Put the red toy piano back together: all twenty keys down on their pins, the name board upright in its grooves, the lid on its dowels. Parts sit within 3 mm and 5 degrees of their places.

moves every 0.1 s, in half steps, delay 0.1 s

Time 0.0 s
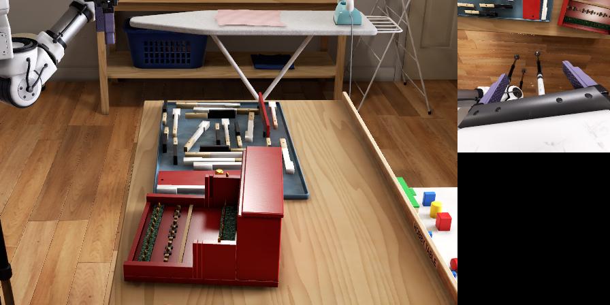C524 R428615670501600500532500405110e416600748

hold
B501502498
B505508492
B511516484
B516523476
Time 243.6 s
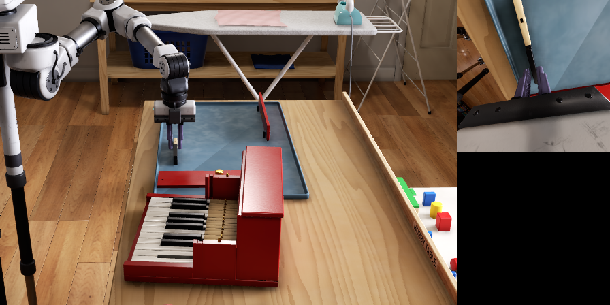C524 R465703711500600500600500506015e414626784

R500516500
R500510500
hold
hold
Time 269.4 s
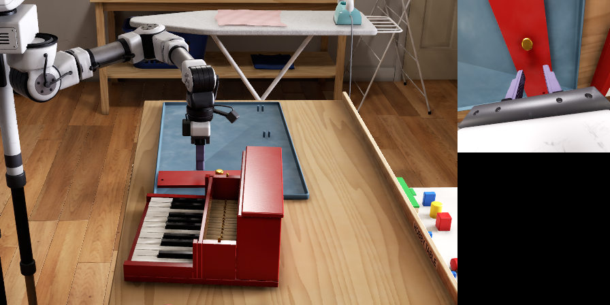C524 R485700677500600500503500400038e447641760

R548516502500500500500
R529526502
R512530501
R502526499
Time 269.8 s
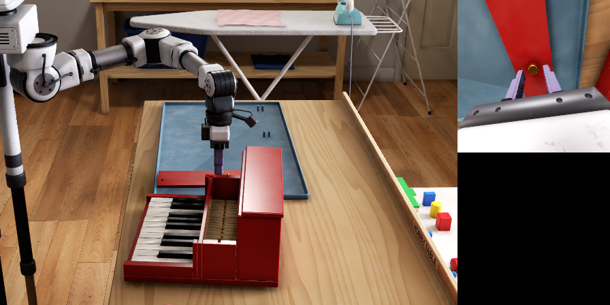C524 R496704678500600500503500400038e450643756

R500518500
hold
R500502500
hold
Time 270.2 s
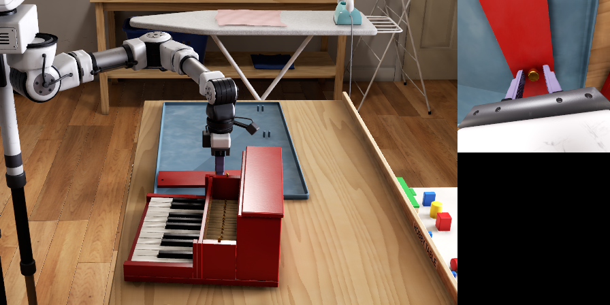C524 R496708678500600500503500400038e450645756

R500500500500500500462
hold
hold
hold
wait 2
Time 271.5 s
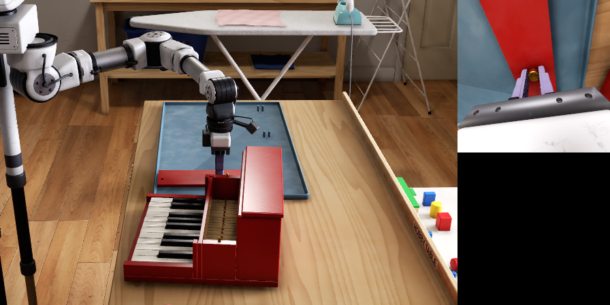C524 R496707678500600500503500400021e450645756

R497422480500498500500
R497414455500492500500
R495418432500480500500
R493432412500460500500
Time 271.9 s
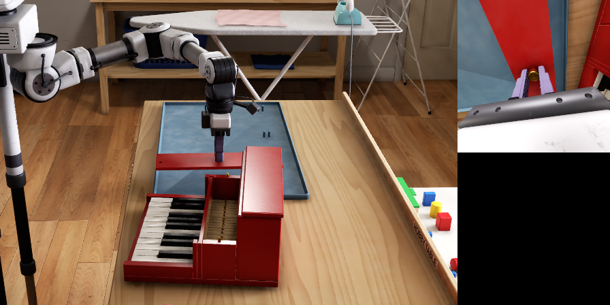C524 R495691671500600500508500400021e452637752

R492442408500440500500
R491454410500428500500
R493462412501426498500
R494470415501424498500
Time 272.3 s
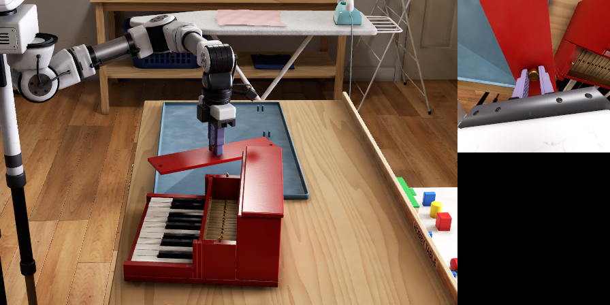C524 R494680652500600500550500413021e457629737

R493476417501424498500
R494482415498424499500
R494488408498424499500
R492496400500426500500
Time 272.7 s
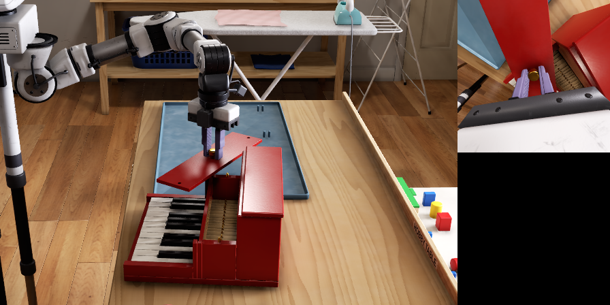C524 R492675634501600500588500453021e460623721

R492502393501434498500
R493510389501454498500
R499516391500476500500
R509520405
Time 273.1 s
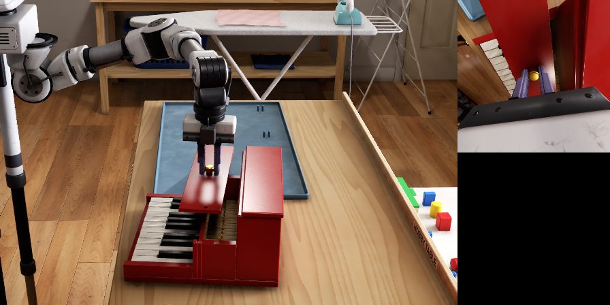C524 R491676612501600501600500492021e460622700

R518522424
R522518454499500498500
R522512482
R517506499
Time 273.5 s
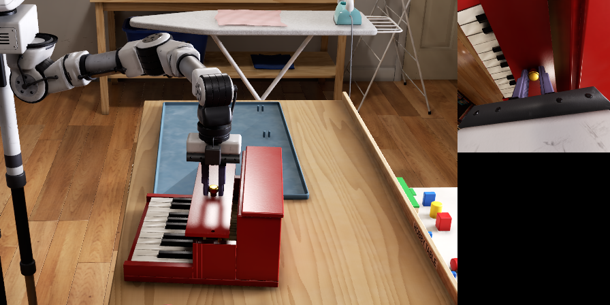C524 R494680598501600501600499494021e459627681

R506502500
hold
hold
hold
hold
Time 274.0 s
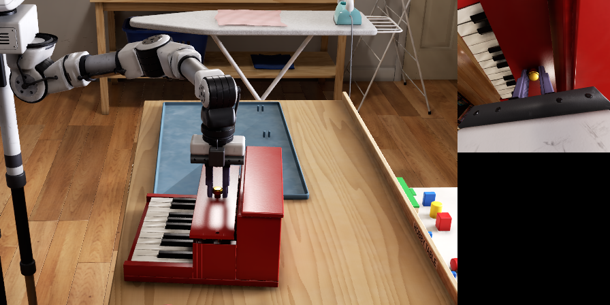C524 R496681598501600501600499494021e459628680

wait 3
R502500501
R504504501
R506508500498500501500
R504510499
R502510501
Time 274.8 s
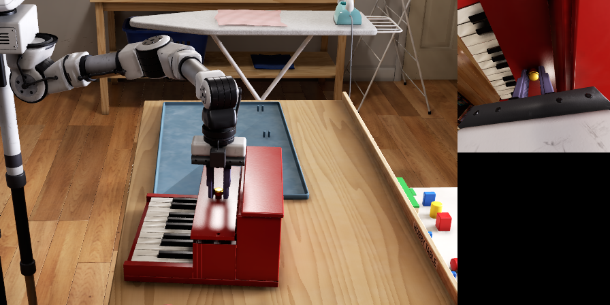C524 R496682598501600500600499494021e459628680

R500510500
R500510500
R500510500
R500510500
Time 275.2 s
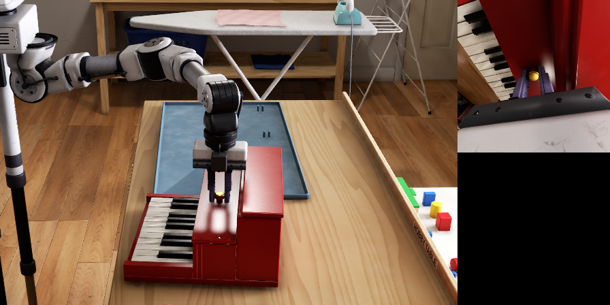C524 R497684598501600500600499494021e459630681

hold
R500500500
hold
hold
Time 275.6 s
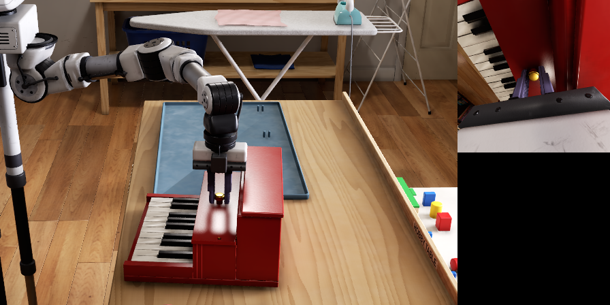C524 R497684598501600500600499494021e459630681

hold
hold
hold
R500500500500500500513
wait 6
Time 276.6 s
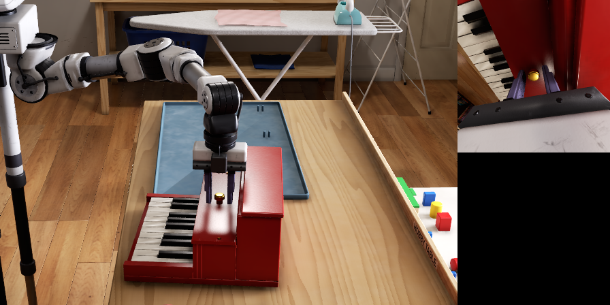C524 R497684598501600500600499494034e459630681

R499490502
R499476502
R492456500
R481440501
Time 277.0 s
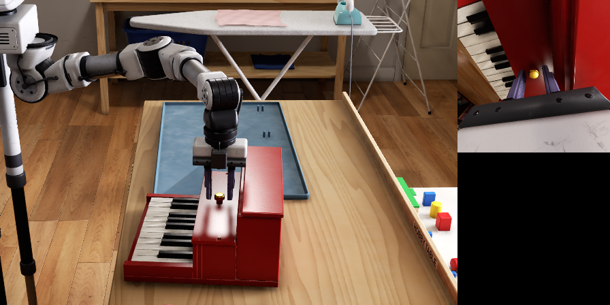C524 R497681598501600500600499494034e459629681

R451438502
R424444504
R403454505
R394464504
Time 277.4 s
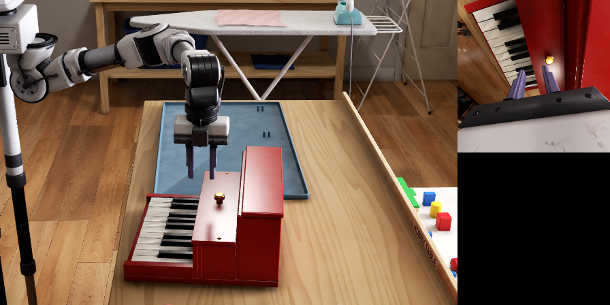C524 R485669598501600499600499494034e458621684

R400474506e499484525
R415478506e502496513
R439484503e502500507
R460488501
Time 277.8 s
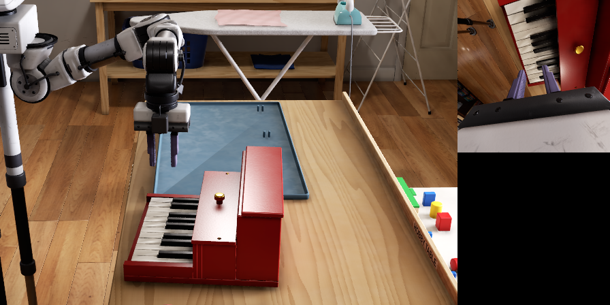C524 R465663600501600499600499494034e457617690

R481496501
R494498500
R500500500500502500500
R500500500
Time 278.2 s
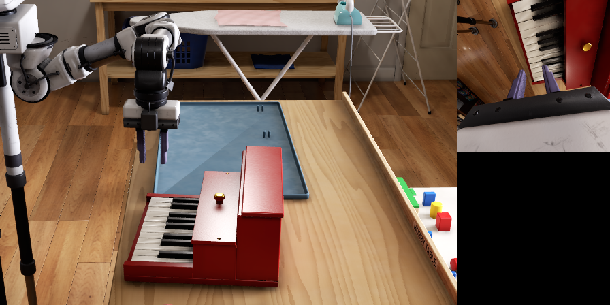C524 R461662600501600499600499494034e457616690

hold
hold
hold
hold
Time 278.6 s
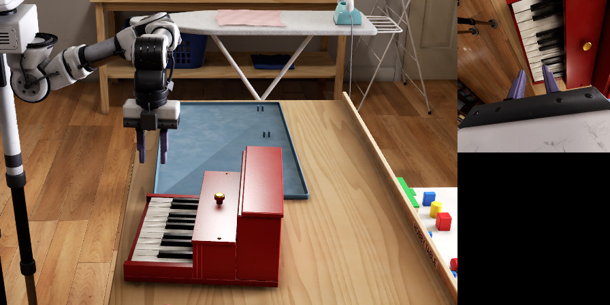C524 R461662600501600499600499493034e457616690

hold
hold
hold
hold
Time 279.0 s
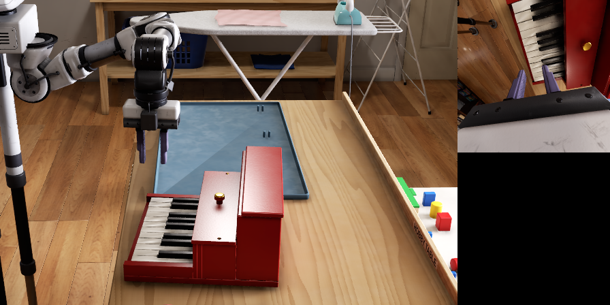C524 R461662600501600499600499493034e457616690

done
